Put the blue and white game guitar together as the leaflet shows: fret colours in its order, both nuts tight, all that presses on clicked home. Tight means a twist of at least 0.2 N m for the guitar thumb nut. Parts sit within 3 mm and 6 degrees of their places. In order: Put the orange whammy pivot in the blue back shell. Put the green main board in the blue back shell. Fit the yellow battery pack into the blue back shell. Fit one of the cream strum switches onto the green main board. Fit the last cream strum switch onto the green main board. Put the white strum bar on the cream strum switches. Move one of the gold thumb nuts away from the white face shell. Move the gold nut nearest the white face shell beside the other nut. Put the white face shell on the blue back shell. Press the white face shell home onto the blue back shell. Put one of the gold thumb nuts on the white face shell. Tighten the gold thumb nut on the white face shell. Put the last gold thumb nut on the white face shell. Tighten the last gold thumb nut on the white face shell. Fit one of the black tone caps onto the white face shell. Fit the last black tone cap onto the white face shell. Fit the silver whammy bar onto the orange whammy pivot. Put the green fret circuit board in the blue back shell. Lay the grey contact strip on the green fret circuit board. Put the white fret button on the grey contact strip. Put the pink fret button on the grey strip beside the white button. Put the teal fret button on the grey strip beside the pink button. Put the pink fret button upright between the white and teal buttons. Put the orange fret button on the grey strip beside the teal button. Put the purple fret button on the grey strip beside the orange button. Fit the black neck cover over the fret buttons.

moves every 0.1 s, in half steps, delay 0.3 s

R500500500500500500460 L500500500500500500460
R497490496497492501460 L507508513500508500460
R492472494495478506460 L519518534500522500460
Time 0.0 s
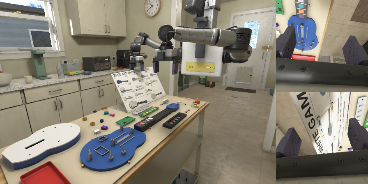C515 R496541560500600500576500435094e513474638 L532529436500600500576500435094e613493431

R481458484492462512460 L529532557500538500500
R466450469488450514460 L538542575500552500460
R454450459487442516460 L544548585500558500460
R447456453490440520460 L546548586501558498466e515520488
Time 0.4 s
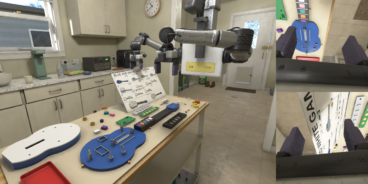C515 R493534557495600495588502453065e513475639 L537534445500600500561500421078e616495428

R450458448491442522460 L546550586501558498500e509522491
R456456444493442523460 L544550585501558498500e503526495
R467454441494442526466 L545548588503560499500e496524500
R480454434494442529500 L545548588503560499500
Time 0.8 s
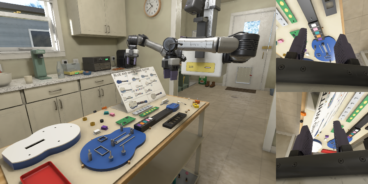C515 R482524547485597483599514494029e509478635 L547545463500600499521499402042e619501425

R495454430496444529500 L545550588501560498500
R506456431497444532500 L546548586500558500500
R510468431499446533500 L546548586500558500500
R512486428501448534500 L545548588500558500500
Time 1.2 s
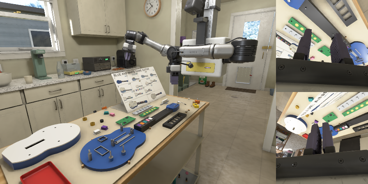C515 R479515534476593473590532531000e507471627 L556554480500600500481500402039e617506426

R507504441502456528500 L543548587501558498500
R504516466502470519500 L544548585501558498500
R500516487499484511500 L546548586501558498500e458528535
L543546583502556501500e457526541
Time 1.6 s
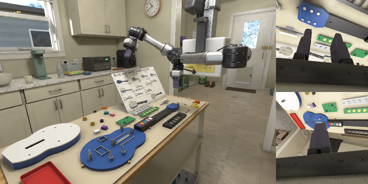C515 R480512519467586462560550563000e506464618 L567566502500600500436500423039e610513431

L534538566502544501500e462522539
L523524543500528500500
L513510522500516500500
R500500500
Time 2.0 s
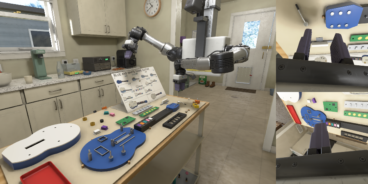C515 R480513518466585460555552565000e505464617 L575574517500600500414500449039e600519439

hold
hold
L500500500
B500502497
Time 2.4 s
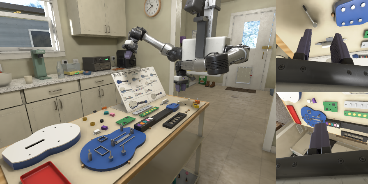C515 R480513518466585460555552565000e505464617 L576576519500600500410500456039e599520441

B500506488
B500511477
B500517465
B499523455
B498528446
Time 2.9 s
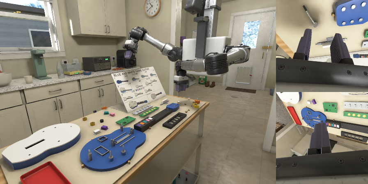C515 R481513523464585462558552562000e509464620 L577576520500600500408500460039e597520441

B497532438
B495536431
B492539427
B490540424
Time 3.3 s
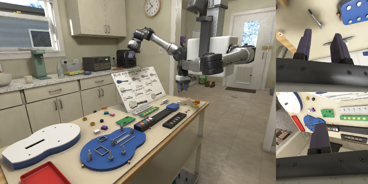C515 R487513538459585467567553553000e531464631 L582576521500600500403500474039e589520440

B488539423
B485538423
B484536425
B483533429
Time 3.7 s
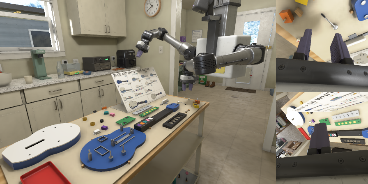C515 R507513564452585479578553534000e568465642 L594576523500600500400500500039e580520443

B482529435
B483524443
B485520452
B488515461
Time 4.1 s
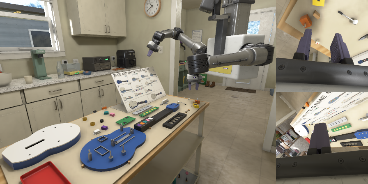C515 R530513584449585489583553517000e606465647 L606576526500600500402500520039e576520450

B491510472
B495506484
hold
hold
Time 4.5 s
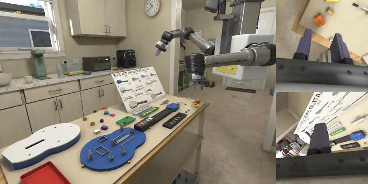C515 R544513594448585495585552508000e629464647 L614576528500600500405500531039e575520456

hold
hold
hold
hold
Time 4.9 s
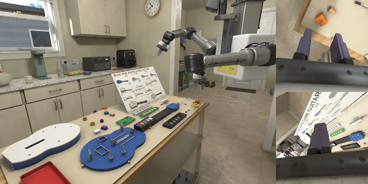C515 R544513594448585495585552507000e631464647 L613576528500600500405500531039e575520456

hold
hold
R500506500e500506500 L500506500e500506500
R500522500e500522500 L500522500e500522500
R500538500e500538500 L500538500e500538500
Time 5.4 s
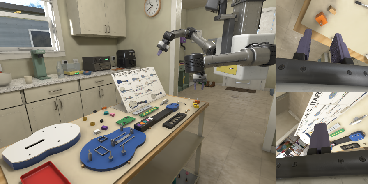C515 R544513594448585495585552507000e631464647 L613576528500600500405500531039e575520456

R500548500e500546500 L500546500e500546500
R500548500e500546500 L500548500e500546500
R500544500e500544500 L500544500e500544500
R500530500e502536501 L500530500e500534500
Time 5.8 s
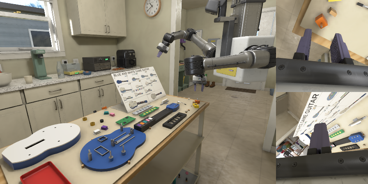C515 R544519594448585495585552507000e631471647 L613582528500600500405500531039e575527456

L500514500
R500502500
hold
hold
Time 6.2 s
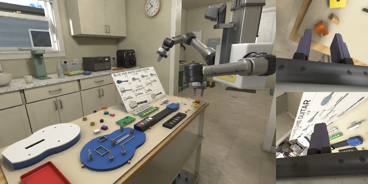C515 R544527594448585495585552507000e631479647 L613590527500600500405500531039e575534456

hold
L501502503500514500506
L502504505500530500500
L503508508500546500500
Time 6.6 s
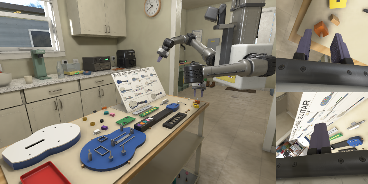C515 R544527594448585495585552507000e631478647 L613590528500600500405500531039e575534456

L502512510500558500500
L502512510500564500500
L502514510500564500500
L503520508500558500500
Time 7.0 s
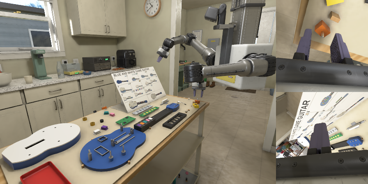C515 R544527594448585495585552507000e631478647 L614591529500600500417500555045e575533458

L502526505500548500500
L502536501500528500500
L500542500500510500500
L500532500
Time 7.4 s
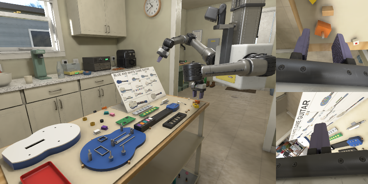C515 R544527594448585495585552507000e631478647 L614595531500600500450500586045e575534461

L500518500
L500508500
hold
hold
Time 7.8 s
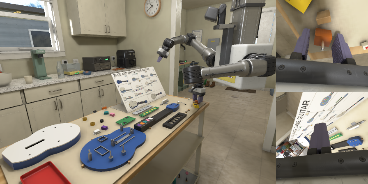C515 R544527594448585495585552507000e631478647 L614603531500600500457500590045e575538462

L500500500500500500460
L500500500500500500460
L500500500500500500460
hold
L500500500500500500461
